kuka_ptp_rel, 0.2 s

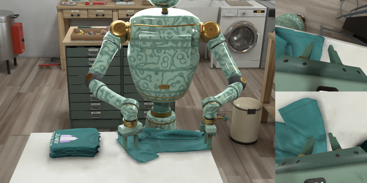R joints 46 29 -64 83 81 -100 46, 456 -181 820, -1 1 -100, 51 -86 -1, 46. L joints 34 30 -51 90 76 -109 -10, 427 199 815, -1 1 -100, 100 4 -1, 47. Torso joints 405. Base. Camera 2121 -178 1803, -92 2 -38, 2 100 1

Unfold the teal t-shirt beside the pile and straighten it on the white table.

R: PTP_REL {A1 -0.54, A2 -0.80, A3 -0.09, A4 -1.97, A5 -1.38, A6 1.72, A7 -1.58}
L: PTP_REL {A1 -0.27, A2 -0.40, A3 -0.11, A4 -1.26, A5 -1.09, A6 1.38, A7 -1.21}
